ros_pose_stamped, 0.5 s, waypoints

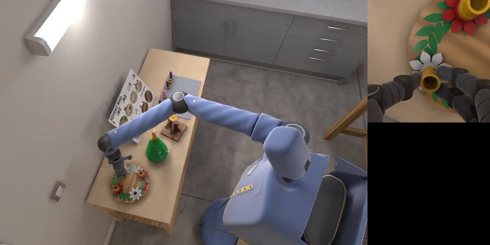R 821 182 75, 1 0 -100, -68 73 -1, 18, tips 0 -21 176, 15 20 177, -15 19 177. Base. Camera 244 424 1576, 25 -42 -87, -85 -52 1
pose: {position: {x: 0.8207, y: 0.1823, z: 0.0752}, orientation: {x: -0.367, y: 0.930, z: -0.003, w: 0.003}}
gripper: {position: 0.0178}
thumb: {thumb_x: 0.0000, thumb_y: -0.0212, thumb_z: 0.1764}
index: {index_x: 0.0152, index_y: 0.0196, index_z: 0.1771}
middle: {middle_x: -0.0152, middle_y: 0.0186, middle_z: 0.1774}
base: {forward: 0.0000, left: 0.0000, turn_left: 0.000}

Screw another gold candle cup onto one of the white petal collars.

pose: {position: {x: 0.8181, y: 0.1816, z: 0.0737}, orientation: {x: 0.112, y: 0.994, z: -0.003, w: 0.001}}
gripper: {position: 0.0032}
thumb: {thumb_x: 0.0000, thumb_y: -0.0127, thumb_z: 0.1732}
index: {index_x: 0.0152, index_y: 0.0144, index_z: 0.1755}
middle: {middle_x: -0.0152, middle_y: 0.0133, middle_z: 0.1757}
